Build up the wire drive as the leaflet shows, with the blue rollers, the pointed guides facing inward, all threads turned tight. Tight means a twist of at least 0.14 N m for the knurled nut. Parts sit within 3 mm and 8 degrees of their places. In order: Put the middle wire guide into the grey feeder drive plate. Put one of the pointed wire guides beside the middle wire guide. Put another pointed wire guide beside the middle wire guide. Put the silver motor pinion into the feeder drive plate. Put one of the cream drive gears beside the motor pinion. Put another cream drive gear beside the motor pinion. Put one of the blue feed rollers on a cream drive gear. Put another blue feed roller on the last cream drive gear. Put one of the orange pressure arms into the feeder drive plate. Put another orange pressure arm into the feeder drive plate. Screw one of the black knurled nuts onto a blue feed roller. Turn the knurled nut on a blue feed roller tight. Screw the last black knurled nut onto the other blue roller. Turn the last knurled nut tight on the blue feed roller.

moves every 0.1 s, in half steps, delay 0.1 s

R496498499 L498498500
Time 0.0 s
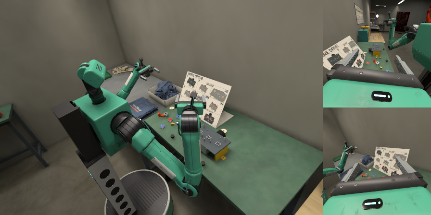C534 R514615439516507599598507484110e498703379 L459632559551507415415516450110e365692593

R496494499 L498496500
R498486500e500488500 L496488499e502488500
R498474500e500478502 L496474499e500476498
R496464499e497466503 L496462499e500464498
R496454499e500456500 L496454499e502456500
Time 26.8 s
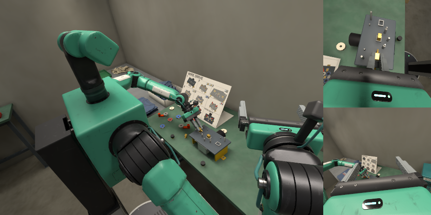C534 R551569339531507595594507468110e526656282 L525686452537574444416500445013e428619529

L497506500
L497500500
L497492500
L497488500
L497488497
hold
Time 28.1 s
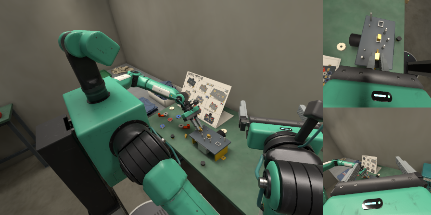C534 R551568339531507595594508468110e526656282 L525684452536575444416499445013e428618530

L500506500
L499506499
L496508499
L496508499
L497508500
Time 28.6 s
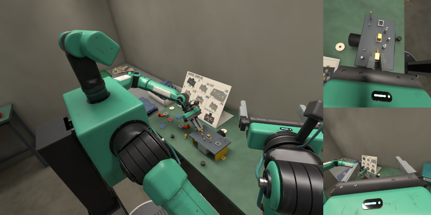C534 R551569339531507595594508468110e526656282 L525686452535574443416499446013e428619529

L497506500
hold
L497502500
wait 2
L497502500500500500510
L497502500500500500506
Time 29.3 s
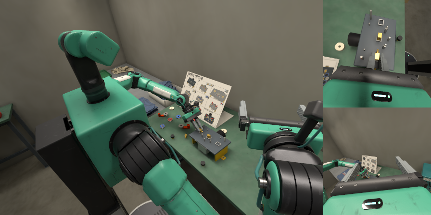C534 R551569339531507595594507468110e526656282 L525687452536574443416499446013e428620529

hold
hold
R493504505499496499460 L497488500
R489512515496488502460 L497474500
R487520526493482502460 L492456509500496500531
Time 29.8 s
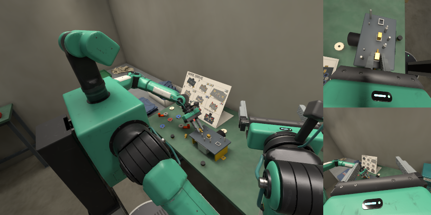C534 R551569339531508595595507469102e526656282 L525687452536574443416499446019e428620529

R486526531492480500460 L481438521499490499500
R484532536489476501476 L467434543499482499500
R478538545486470501500 L448444564497474497500e414456527
R476544551486464501500 L438456579497468497500
R475546552484462499500 L435462584497464497500
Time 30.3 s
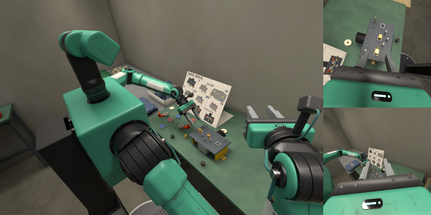C534 R548577348511516598599507488037e525658284 L519673460543573447423499436050e416611534

R477546552484464499500 L435466584497464497500
R479546551483464498500 L435466584497464497500
R477546549484464497500 L434466583498466496500
R477546549486464495500 L437466583498466496500
R479546551486464495500 L437468583499464499500
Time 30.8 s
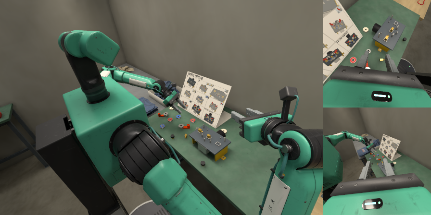C534 R543588360481528594598506518037e528657286 L504665480558571461445499416050e384603535

R479546551485464492500 L437466583500464497500
R480546549485464492500 L437466583498464496500
R480546549487464491500 L435466582498464496500
R479546551487464491500e532474512 L437466583500466497500
R479548551487466491500e532472512 L439468577500466497500
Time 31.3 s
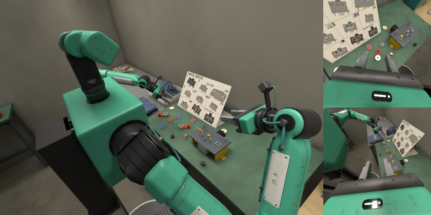C534 R537602375452543576586505551037e534655292 L486656504571568483478499402050e357595527

R479548548488466489500e535472521 L448472567500472497500
R479546548491464489500e538474529 L463480547500480497500
R481546548489464488500e541470532 L480488528501488499500
R483548549491464486500e543464536 L491494510
R482546551491466486500e545460537
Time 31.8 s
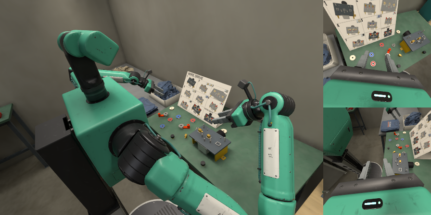C534 R532614389435555552565505576037e544647298 L475650519574567499500499400050e344589519

R479546548494466486500e542460543
R479546548494466486500e541462547
R480546549495464485500e540460554
R481546548496464483500e536462562
R481546548496464483500e530472572
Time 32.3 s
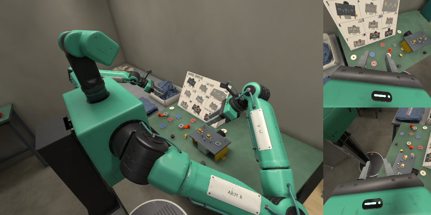C534 R527627403429566525537504593037e555637310 L474650520574567500500499400050e343589519

R480546549498466485500e527472572 L500498497
R480546549498466485500e527464572
R481546548499464483500e525456571
R481546548501464484500e520458577
R483546549503464484500e513464579
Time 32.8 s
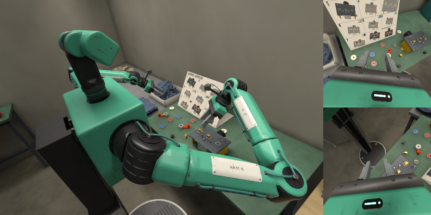C534 R522638415434575503509504600037e562628328 L474650520574567500500499400050e343589519

R483546549503464484500e507468582
R481546548505464483500e499480582
R480546549505466483500e497474581
R480548549506464484500e493476580
R483546549506464484500e487482580
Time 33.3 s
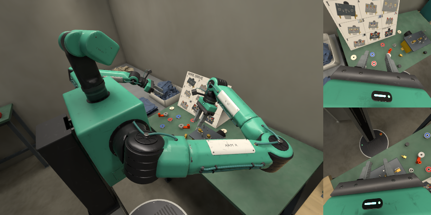C534 R516652430448584484473502596037e563620349 L474650520574567500500499400050e343589519

R483546549508464485500
R483544549509464487500
R480546549509464487500
R480546549509464487500
R480546549511464488500
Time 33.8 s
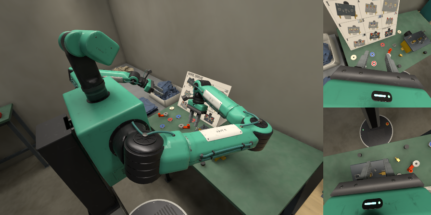C534 R511665444466591475443501582037e558619369 L474650520574567500500499400050e343589519

R483546549512464489500
R483548549512464489500
R482550551513464488500
R480558549514464491500
R481568548514466494500
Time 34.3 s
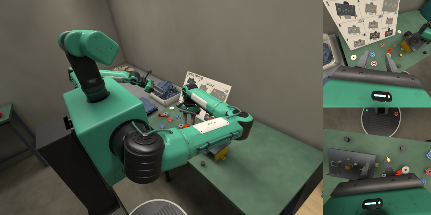C534 R506678458483596477420501560037e549620384 L474650520574567500500499400050e343589519

R485576540514470494500
R489578530511476494500
R494572519508484497500
R496556507
R499534501503498500500
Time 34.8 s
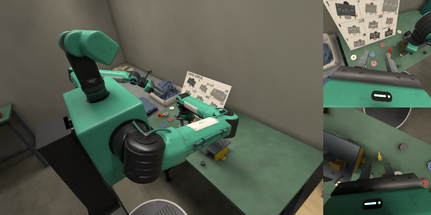C534 R502697468493598483408500539037e541627392 L474650520574567500500499400050e343589519

R499514499
hold
hold
hold
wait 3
R500496494 L501498493
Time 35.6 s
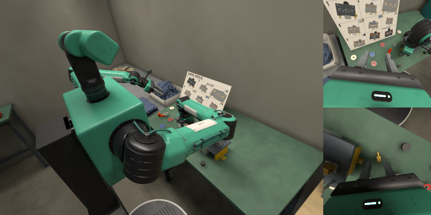C534 R502702469493598484407500538037e540629392 L474650520574567500500499400050e343589519

hold
hold
hold
R496506496
R490516496500500503500
R488524495
